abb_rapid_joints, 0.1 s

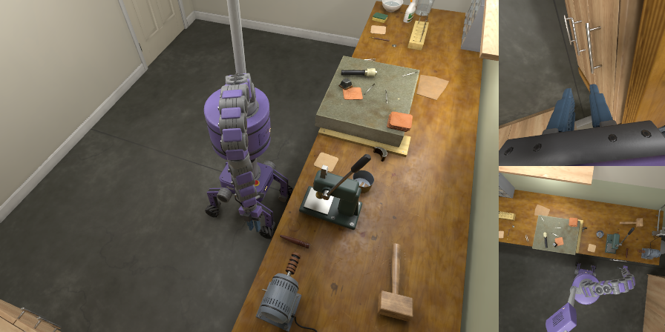R joints 59 21 6 26 -26 -2 46, 316 -494 748, 25 -26 -93, 97 4 25, 26. Torso joints 86. Base. Camera 711 -1135 2198, -31 52 -79, 90 43 -7
MoveAbsJ [58.7,20.7,5.8,26.0,-26.0,-2.4,46.1], vmax, fine, tool0;
g_MoveTo 26.0;
Set_torso [85.8];
Set_base [0.0,0.0,0.0];

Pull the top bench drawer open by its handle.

MoveAbsJ [58.7,20.5,5.8,26.1,-25.8,-2.3,45.9], vmax, fine, tool0;
Set_torso [59.0];
Set_base [0.0,-0.1,0.0];
